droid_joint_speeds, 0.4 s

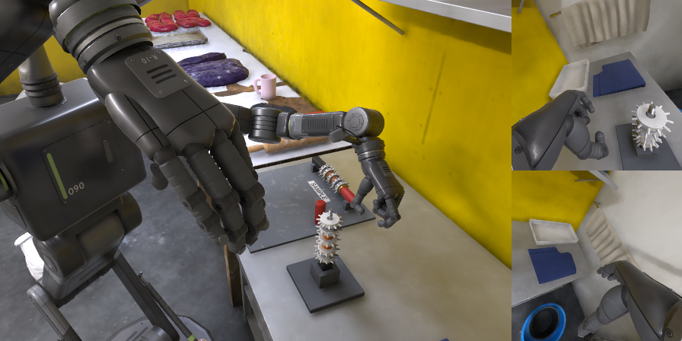R joints 124 22 -79 63 -98 97 -140, 551 -131 524, 0 0 -100, 100 0 0, 96, tips 15 -12 123, 21 106 124, 4 106 125, -13 107 122, -28 104 102. L joints 58 47 -34 72 82 -73 -5, 587 315 180, -6 -33 -94, -94 35 -6, 24, tips 16 -20 106, 16 -75 107, 6 -44 74, -10 -41 66, -22 -39 59. Torso joints 340. Base. Camera 750 -316 731, -50 67 -55, 82 58 -4

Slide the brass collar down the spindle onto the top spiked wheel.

[0.00, 0.00, 0.00, 0.00, 0.00, 0.00, 0.00, 0.00, 0.000, 0.000, 0.000, 0.000, 0.000, 0.000, 0.000, 0.000, 0.000, 0.000, 0.000, 0.000, 0.000, 0.000, 0.000, -0.20, 0.13, 0.12, -0.39, 0.42, -0.31, -1.16, 0.74, 0.000, 0.000, -0.001, 0.001, 0.000, 0.003, 0.000, 0.000, 0.002, 0.000, 0.000, 0.002, 0.002, 0.000, 0.000, 0.000, 0.000, 0.000, 0.000]
